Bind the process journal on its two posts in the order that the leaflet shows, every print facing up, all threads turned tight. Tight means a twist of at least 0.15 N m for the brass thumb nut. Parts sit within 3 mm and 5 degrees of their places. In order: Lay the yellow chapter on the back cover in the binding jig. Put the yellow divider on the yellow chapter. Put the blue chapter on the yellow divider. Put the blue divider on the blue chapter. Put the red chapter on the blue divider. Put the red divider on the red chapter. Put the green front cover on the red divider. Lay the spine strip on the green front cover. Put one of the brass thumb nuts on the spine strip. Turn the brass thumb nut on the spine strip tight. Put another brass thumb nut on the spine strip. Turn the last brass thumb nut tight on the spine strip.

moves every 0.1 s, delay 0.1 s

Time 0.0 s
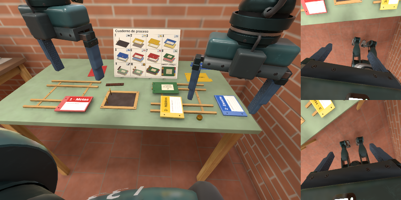C542 R537546302500600501594500467110e603505268 L458538317500600500594500466110e391498284 E521541

hold
R502502499
R505505497500501500500
R510512495500503500500
R515521492500505500500
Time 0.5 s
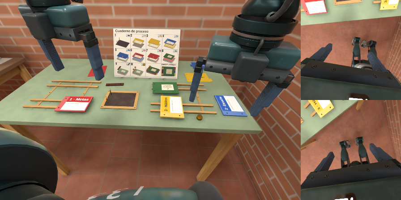C542 R539549301500600501594500465110e605506267 L458538317500600500594500466110e392498284 E521541

R519533490500506500500
R523543488500507500500
R525552487499507500500e525525484
R525556486499507500500e523526483
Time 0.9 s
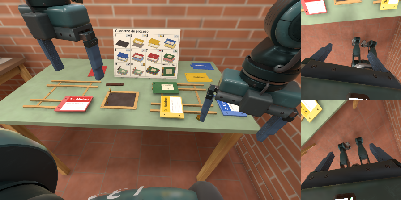C542 R549567296500600500590500456110e615516261 L458538317500600500594500466110e391498284 E521541

R523555487500506500500e520527483
R520552489500506500500e518527484
R517544491500505500500e513522487
R513534493500504500500
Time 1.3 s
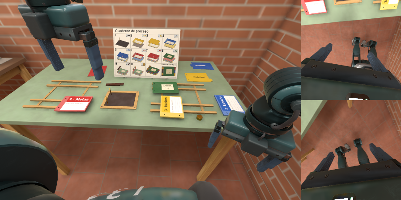C542 R558590291500600500585500448110e623527255 L458538317500600500594500466110e391498284 E521541

R509524495
R506515497500501500500
R503508498500501500500
hold
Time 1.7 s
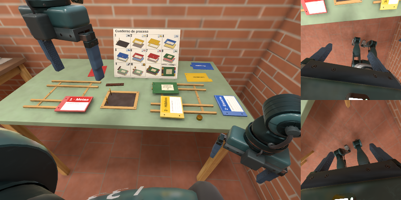C542 R561598290500600500584500446110e625531252 L458538317500600500594500466110e391498284 E521541

R500500500
hold
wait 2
B501500501
B507500509
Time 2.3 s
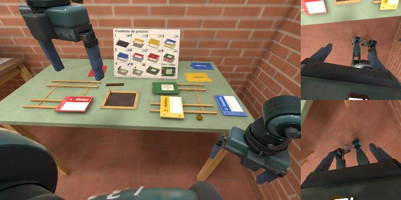C542 R561598290500600500584500446110e625531253 L458538317500600500594500466110e391498284 E521541

B517499522
B528499537
B537500550
B545500560
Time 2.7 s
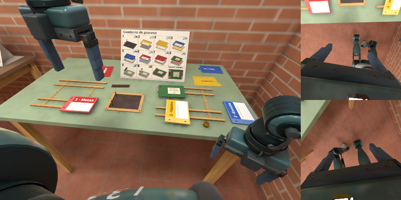C542 R561598290500600500584500446110e625531253 L458538317500600500594500466110e391498284 E521541

B551500567
B554501571
B554501572
B551501569
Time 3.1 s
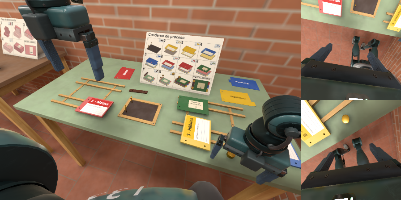C542 R561598290500600500584500446110e625531252 L458538316500600500594500466110e391498284 E521541

B547500563
B541500555
B532500543
B522500530
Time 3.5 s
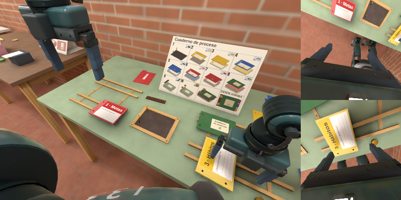C542 R561598290500600499584500446110e625531252 L458538316500600499594499466110e391498284 E521541

B510500515
hold
hold
hold
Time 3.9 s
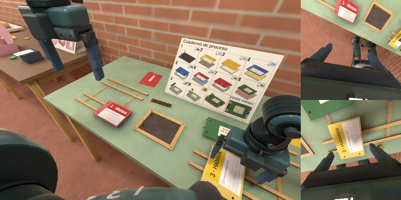C542 R561598290500600500584500446110e625531253 L458538317500600500594500466110e392498284 E521541

hold
hold
hold
R499503503502500496500
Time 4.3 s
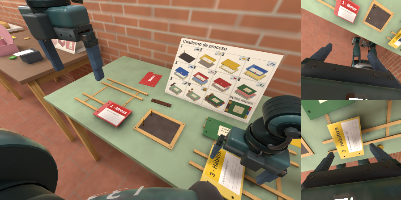C542 R561598290500600500584500446110e625531252 L458538317500600500594500466110e391498284 E521541

R498508506504500492500
R496512507505499490500
R497515507505499490500
R498516505504500493500
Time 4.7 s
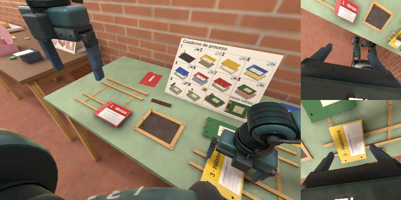C542 R560602293513599507584493446110e620532261 L458538317500600500594500466110e392498284 E521541

R499515502502500497500
R500515500501500499500
R501514500
R501510500
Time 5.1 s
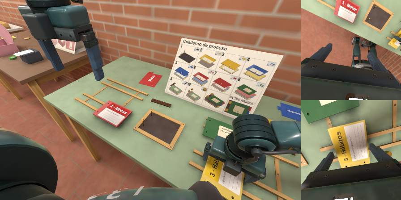C542 R560609293516598509583491446110e618535263 L458538317500600500594500466110e391498284 E521541

R501504499
R502501498
R503500498
R503503498503499505500
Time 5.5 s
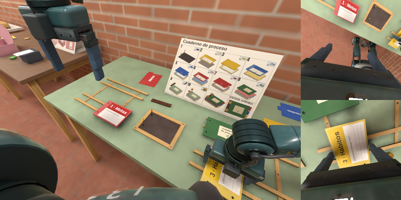C542 R560610293515598510584492446110e619536262 L458538317500600500594500466110e392498284 E521541

R503505499505499509500
R502505499501500509500
R501503499495501506500
R500502500491501505500
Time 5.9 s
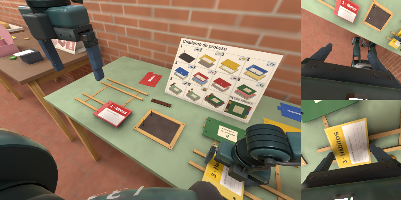C542 R561612292505599509584501446110e624538255 L458538317500600500594500466110e391498284 E521541

R500501500491500505493
R500500500495500503495
R500500500498500501494
hold
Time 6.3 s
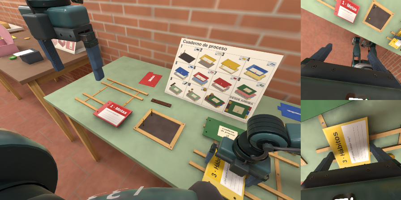C542 R561612292500600501584501446109e624538255 L458538317500600500594500466110e391498284 E521541

hold
R500498500
R500494500
R500485500
R500477500e501486497
